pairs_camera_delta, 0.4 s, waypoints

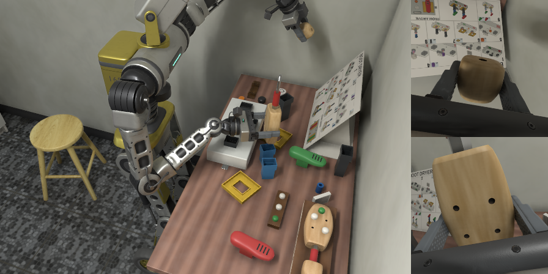R 235 -43 1230, 100 -5 4, 6 70 -72, 83. L 367 -385 1309, 58 52 62, 34 -85 40, 54. Base. Camera 1037, -1 -71 -70

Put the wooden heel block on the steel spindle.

R: position x=+0 y=-1 z=-1 rotation rx=+0.0 ry=+0.1 rz=-0.1 grip=-10 | L: position x=-55 y=+51 z=-117 rotation rx=-10.3 ry=+9.3 rz=-19.5 grip=-10 | base forward=+0 left=+0 turn_left=+0.0
